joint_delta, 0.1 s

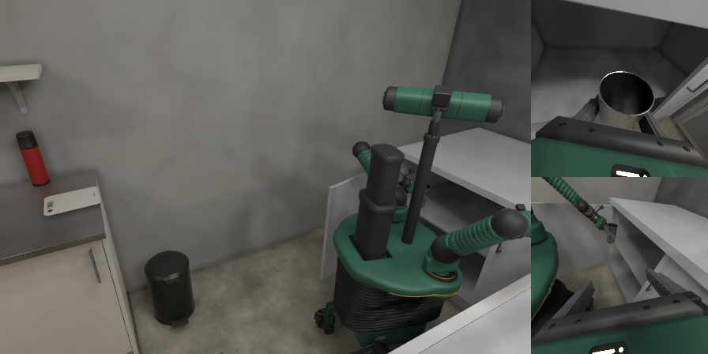R joints 95 37 95 130 29 46 55, 394 -71 403, 18 83 -53, 94 3 35, 110. L joints 113 59 59 122 41 13 55, 437 480 220, 82 -14 -55, -17 -99 0, 68. Torso joints 360. Base. Camera -810 -1109 1292, 15 87 -47, 98 -17 0

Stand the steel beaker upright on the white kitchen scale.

R501500500500500500500500 L548413541510546516554490
